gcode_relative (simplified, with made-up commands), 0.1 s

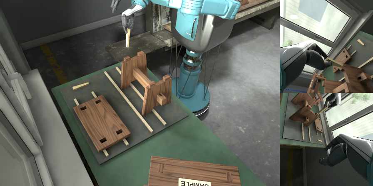R 515 -277 315, 30 -9 -95, 68 72 14, 21, tips 15 22 124, 15 72 125, 7 44 74. L 596 39 350, 29 37 -88, -94 -7 -34, 0, tips 16 -36 124, 17 -55 126, 6 -45 63. Base. Camera 1107 972 986, -37 -58 -73, -85 53 0

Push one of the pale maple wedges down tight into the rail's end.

T1 G91 G1 X-2.2 Y-13.3 Z-2.6 A1.1 B2.8 C-1.1 S21.0
T2 G91 G1 X-3.1 Y0.3 Z-16.0 A0.2 B-1.1 C-0.1 S0.4
